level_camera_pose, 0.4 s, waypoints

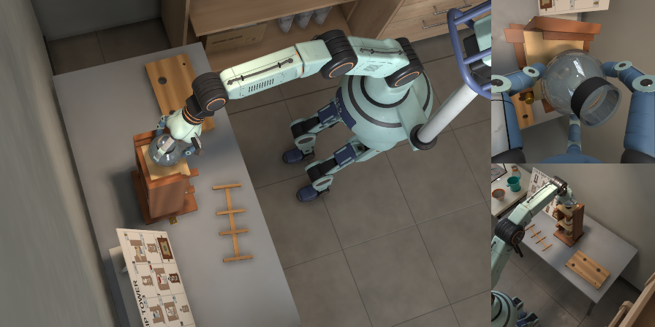R 2 1520 553, -38 89 -27, -92 -35 16, 82, tips 0 -48 146, 44 25 146, -41 27 146. Base. Camera 1945, 13 94 32, 99 -14 0
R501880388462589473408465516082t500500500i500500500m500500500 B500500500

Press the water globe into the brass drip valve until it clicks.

R500880388464590474407467516068t500531492i453474479m544471479 B501500500
